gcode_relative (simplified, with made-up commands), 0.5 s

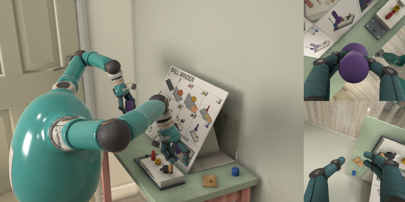R 390 -322 1069, 30 -7 -95, -44 87 -21, 44, tips 0 -31 146, 12 30 147, -12 30 147. L 326 196 1081, 24 -20 -95, -65 -76 -1, 33, tips 0 26 145, 12 -24 146, -12 -25 146. Base. Camera -35 -1433 1722, 27 90 -33, 96 -29 -3

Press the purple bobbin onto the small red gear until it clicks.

T1 G91 G1 X0.0 Y0.0 Z0.0 A0.0 B0.0 C0.0 S44.5
T2 G91 G1 X21.3 Y-115.5 Z-6.5 A-0.3 B-0.2 C-8.9 S18.0
